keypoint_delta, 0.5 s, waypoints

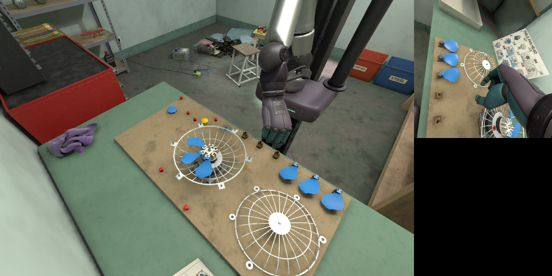R 188 450 376, -8 100 -1, 20 1 -98, 16, tips 15 25 125, 15 68 126, 7 43 74, -10 41 66, -21 39 59. Base. Camera 626, -2 76 65, 100 3 0

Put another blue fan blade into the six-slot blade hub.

R603611490498502497539501508t500500500i500500500m500500500r500500500l500500500 B500500500
